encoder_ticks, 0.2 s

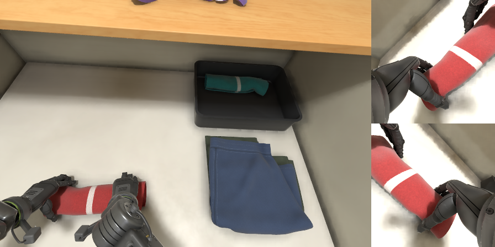R joints 24 20 -53 88 14 -59 41, 492 -37 25, -8 7 -99, 97 24 -6, 81, tips 13 -10 103, 18 87 105, 3 90 105, -10 90 103, -23 85 87. L joints 5 15 -23 96 9 -63 22, 480 130 25, -8 -9 -99, -99 8 7, 81, tips 12 10 103, 18 -90 104, 3 -90 105, -11 -91 103, -23 -86 87. Torso joints 841. Base. Camera 410 -182 590, 52 -5 -85, 2 -100 7
2325,2273,1441,3053,2206,1379,2519,81,13,-10,103,18,87,105,3,90,105,-10,90,103,-23,85,87,2109,2213,1789,3146,2145,1334,2303,81,12,10,103,18,-90,104,3,-90,105,-11,-91,103,-23,-86,87,841,0,0,2048

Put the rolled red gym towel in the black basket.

2325,2270,1441,3044,2203,1386,2519,81,13,-10,104,18,89,105,3,90,105,-10,90,103,-24,88,85,2108,2212,1788,3139,2143,1342,2303,81,13,10,103,18,-89,104,3,-90,105,-11,-90,103,-23,-87,86,841,0,0,2048
